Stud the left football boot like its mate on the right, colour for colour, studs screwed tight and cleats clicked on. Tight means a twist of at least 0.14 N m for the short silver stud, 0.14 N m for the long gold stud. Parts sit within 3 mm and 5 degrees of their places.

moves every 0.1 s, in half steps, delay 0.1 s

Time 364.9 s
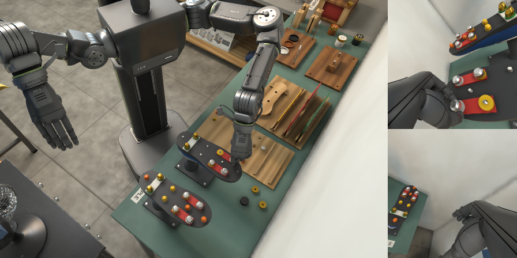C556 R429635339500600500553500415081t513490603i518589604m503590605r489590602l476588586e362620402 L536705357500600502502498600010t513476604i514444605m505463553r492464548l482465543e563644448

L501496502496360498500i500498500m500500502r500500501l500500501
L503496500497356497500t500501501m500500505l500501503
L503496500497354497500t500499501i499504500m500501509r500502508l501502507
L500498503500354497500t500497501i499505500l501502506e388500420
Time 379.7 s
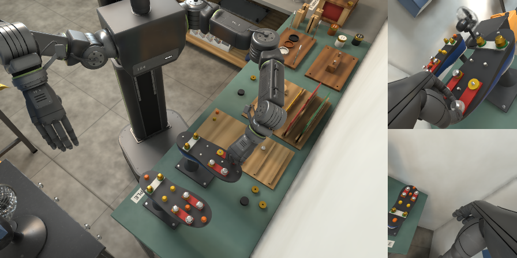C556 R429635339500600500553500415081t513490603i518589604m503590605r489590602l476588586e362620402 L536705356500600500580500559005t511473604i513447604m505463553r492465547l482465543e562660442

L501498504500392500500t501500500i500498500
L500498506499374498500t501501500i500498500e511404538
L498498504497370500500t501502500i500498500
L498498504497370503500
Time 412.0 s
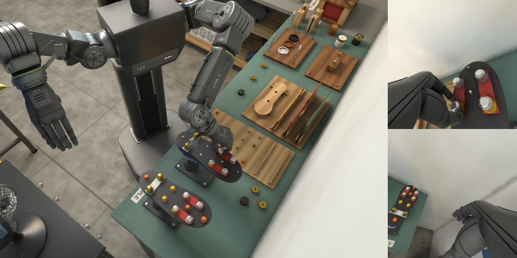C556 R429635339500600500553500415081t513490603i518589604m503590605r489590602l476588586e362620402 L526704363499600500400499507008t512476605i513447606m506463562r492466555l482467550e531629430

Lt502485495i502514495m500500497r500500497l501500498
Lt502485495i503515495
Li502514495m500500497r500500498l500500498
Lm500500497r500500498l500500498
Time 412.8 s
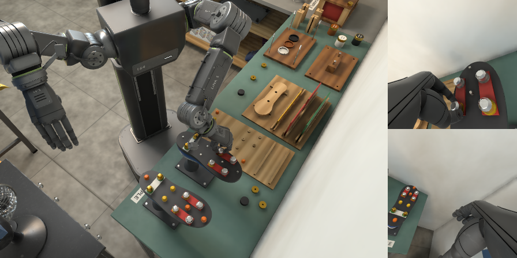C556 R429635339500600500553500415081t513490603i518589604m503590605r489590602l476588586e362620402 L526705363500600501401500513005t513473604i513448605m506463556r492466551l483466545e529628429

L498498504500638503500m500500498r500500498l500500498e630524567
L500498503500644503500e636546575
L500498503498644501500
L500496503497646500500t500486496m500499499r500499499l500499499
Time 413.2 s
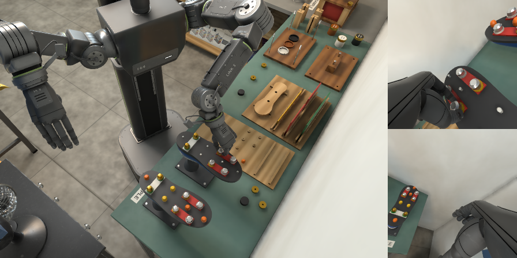C556 R429635339500600500553500415081t513490603i518589604m503590605r489590602l476588586e362620402 L526705364500600502438498579005t513473604i513448605m506463554r492466548l482466543e548630439

L500498503497644500500
L500496503497640503500
L501498502497634503500
L503498500495632504500r499499499
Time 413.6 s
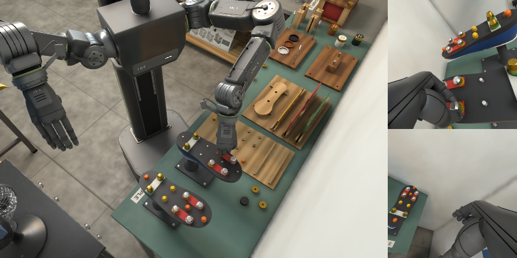C556 R429635339500600500553500415081t513490603i518589604m503590605r489590602l476588586e362620402 L525705364501600502515497599005t512473604i513448605m506462553r492465548l482465543e562638449

L503496500495636504500
L501496502497614505500
L498498501497572505500t500487495r500499500e492548478
L498498501498504504500t499493498i501507498
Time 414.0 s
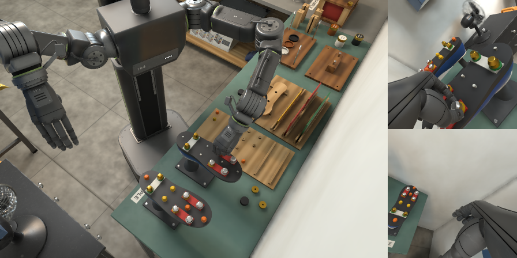C556 R429635339500600500553500415081t513490603i518589604m503590605r489590602l476588586e362620402 L526704364501600500575499566006t514473605i513448605m506462553r491465547l482465543e566654448

L498498501500438500500t499500500i500499500r500501500
L500498503500394500500t499500500r500501500e497410524
L500498503498376501500t500501500i500498500
L500498506497372503500t501501500i500498500e469408498
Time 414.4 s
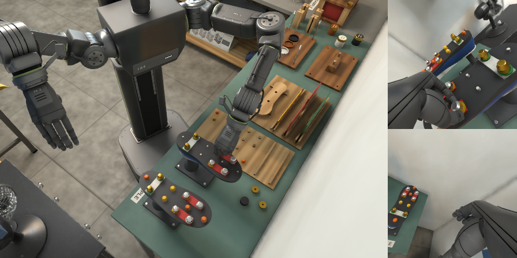C556 R429635339500600500553500415081t513490603i518589604m503590605r489590602l476588586e362620402 L526705363502600501550498587009t512476605i513447605m506462553r492465547l482465543e566650450

L498496504497366503500t501503500i500497500
L500496503497360500500i500496500
L502496499496356498500
L502496499496354498500t500502500i500499500m500501503r500500502l500500502e414474429
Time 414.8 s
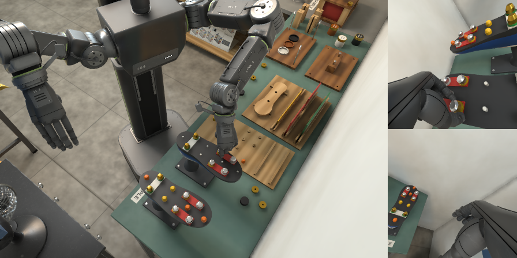C556 R429635339500600500553500415081t513490603i518589604m503590605r489590602l476588586e362620402 L526705364499600502476498597013t513478605i513443605m506462553r492465547l482465543e560636448

L501496502497354497500t500501500m500502506r500501503l500501503e396474423
L500498503500354497500t500494500i500504500m499501509r500501508l500502507e371466421
L501496504502354496500i501509500e361474425
L498496504500370497500t500494500i500505500e364482435
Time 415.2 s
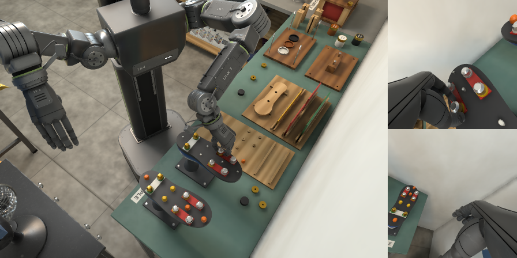C556 R429635339500600500553500415081t513490603i518589604m503590605r489590602l476588586e362620402 L526705363498600501412498548010t513477605i513444605m505464560r492466553l482467548e545631436

L497494505500412497500t500499499i500505500
L497496503500472497500t501493498i500504499
L498498504502544499500t501489497i501510497m500500498r500500498l501500498e533496517
L501498504500598500500t501485495i502516494m500500497
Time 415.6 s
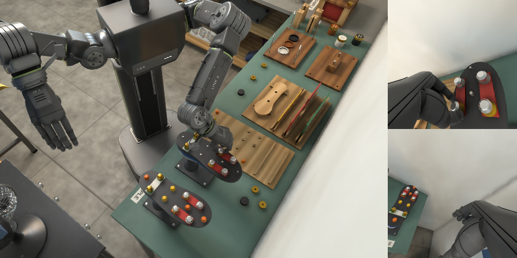C556 R429635339500600500553500415081t513490603i518589604m503590605r489590602l476588586e362620402 L526704363500600500400500507006t513474604i513448606m505463562r492466555l482467550e529629429

L498498504498630501500t501485495r500500497e613506561
L498498504498642501500m500500497l501500498e634538569
L498498504498644501500r500500498
L500498503498646501500m500500497r500500498l500500498
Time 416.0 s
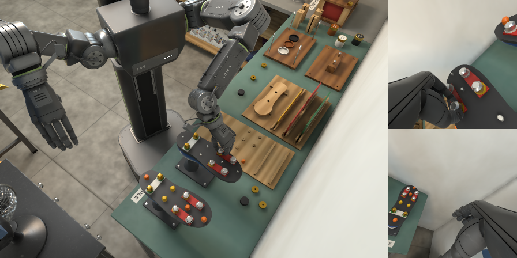C556 R429635339500600500553500415081t513490603i518589604m503590605r489590602l476588586e362620402 L526705363500600501429499570005t513473604i513449605m505463559r492466552l483467547e545629437

L500498503498646501500i503515494r500500498l500500498
L500498503497644500500
L500498503496638501500t500486496m500500498r500500498l500499498
L501496502496632501500
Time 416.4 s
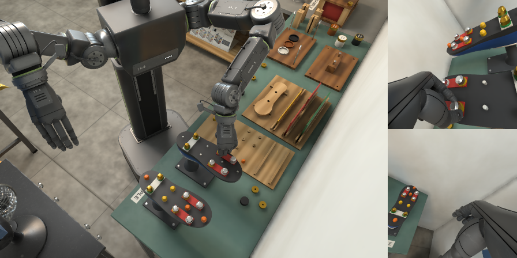C556 R429635339500600500553500415081t513490603i518589604m503590605r489590602l476588586e362620402 L525705364501600502503498600005t512473604i514448605m505463556r492466550l482467545e561637448

L503496500497634503500
L501498502498632504500m500500498r500499499l500499499
L501498502497598505500
L500498503497548505500t500489496i501511496e494534484
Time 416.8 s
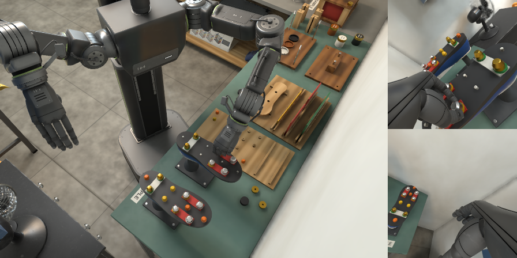C556 R429635339500600500553500415081t513490603i518589604m503590605r489590602l476588586e362620402 L526705364502600501570498571006t513474605i514449605m505463554r492466549l482466544e566652449

L501498502497476503500t499496499i500504499m500500501
L501498502500418500500t499500500i500499500r500501501l500501501e504434523
L500498503500384500500t499501500i500498500
L501498504498374501500t500501500i500498500
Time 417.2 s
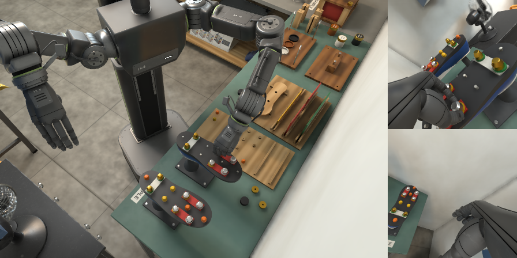C556 R429635339500600500553500415081t513490603i518589604m503590605r489590602l476588586e362620402 L526705363501600501559498581008t512476605i514448605m505463554r492466549l482466544e566653449

L498498504498370501500t501502500i500498500e464416492
L500496503496364501500t501504500i500497500
L500496500496358498500t500503500i500497500
L502494499496354498500t500502500m500500501
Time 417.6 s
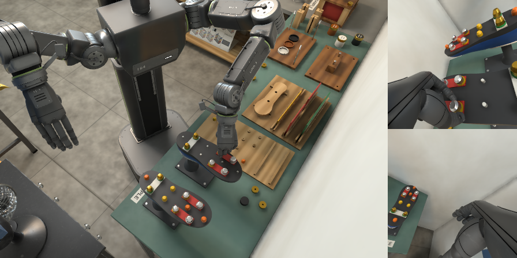C556 R429635339500600500553500415081t513490603i518589604m503590605r489590602l476588586e362620402 L526705364500600502488498599013t513479605i514444605m505463555r492467549l482467544e561637449

L501496502496354498500m500501504r500500502l500500502e409474425
L500498503497354497500t500497500i499500500m500501508r500500505l501501506e388468422
L501498504499354496500t500493500i499504500r500500506e367466422
L500496506502354496500e356476426
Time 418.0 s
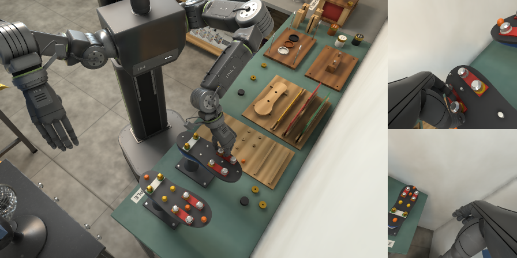C556 R429635339500600500553500415081t513490603i518589604m503590605r489590602l476588586e362620402 L526705363499600500419499558012t513478605i513443605m505464561r492467553l482467548e548632438

L498494504500386497500t500499500i500505500e378486444
L495494504500432497500i501505500
L497496503i501505500
L498498504500490500500t501492498i501505498m500500499r500500499
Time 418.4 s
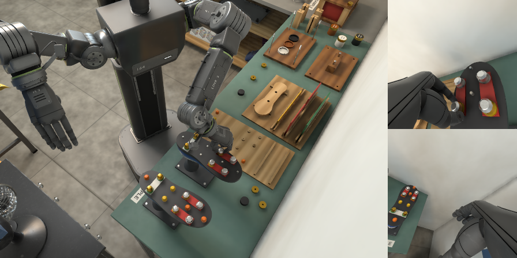C556 R429635339500600500553500415081t513490603i518589604m503590605r489590602l476588586e362620402 L526704363500600500400500503008t512476605i513447606m505464563r492467556l482468550e529629429

Lt501487496i501510496m500500497r500500498l500500498
Lt502483494i502514494r500500497
L500498503500514500500t501484495m500500497l501500498
L500498503500556500500m500500497r500500498l501500498e551498522
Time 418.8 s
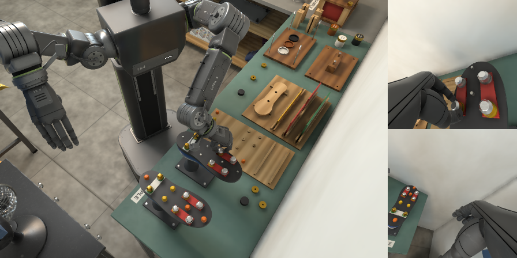C556 R429635339500600500553500415081t513490603i518589604m503590605r489590602l476588586e362620402 L526705364500600500400500501005t513473604i513448605m505464560r492467553l482468548e528629428

L501498504500598500500t501486496r500500498l501500498
L500498503501628502500m500500497r500500498l500500498e612504559
L500498503500640503500e634534569
L500498503498644501500m500500497r500500498l500500498
